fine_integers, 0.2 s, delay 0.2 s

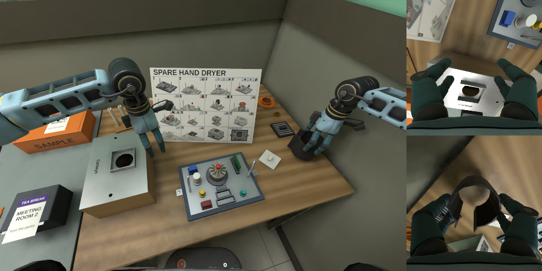R 501 -407 914, 0 0 -100, -91 41 0, 79, tips 19 -46 131, 19 48 131, -19 49 132, -19 -47 131. L 443 167 981, -1 0 -100, -86 -50 0, 78, tips 19 48 131, 19 -47 131, -19 -48 131, -19 48 131. Base. Camera 131 -1 1393, 63 1 -78, 1 -100 0
50104,-40666,91382,-16978,26371,36,7865,1914,-4649,13094,1857,4836,13125,-1857,4857,13153,-1857,-4697,13148,44331,16747,98127,-27247,15632,148,7843,1863,4757,13127,1857,-4705,13123,-1857,-4757,13112,-1857,4764,13140,0,0,0

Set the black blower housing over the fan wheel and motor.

47757,-32914,98667,-23687,20574,-68,6373,1870,-2640,12964,1857,1604,12803,-1857,1595,12826,-1857,-1664,12822,44285,16759,98147,-27257,15640,133,7908,1862,4800,13113,1857,-4742,13120,-1857,-4794,13109,-1857,4801,13137,14,-3,1
